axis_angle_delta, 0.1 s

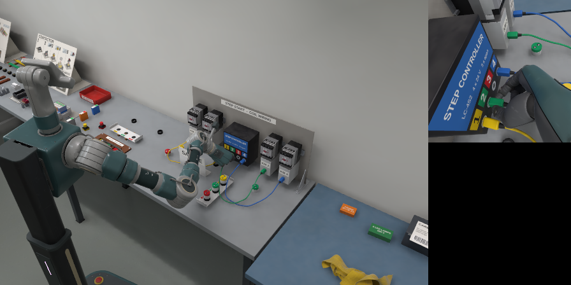R 645 -403 76, 74 2 -68, -21 -94 -26, 1, tips 13 37 123, 16 60 125, 7 45 62, -10 43 55, -22 42 50. Base. Camera -675 -985 1255, 71 36 -61, 44 -90 -2

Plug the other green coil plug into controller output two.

position: 0.7 0.2 0.2; rotation: 0.30 -0.67 0.68 0.6; thumb: 0.6 2.8 -1.3; index: 0.6 -3.0 -1.5; middle: 0.0 0.0 0.0; ring: 0.0 0.0 0.0; little: 0.0 0.0 0.0
base: 0.0 0.0 0.0
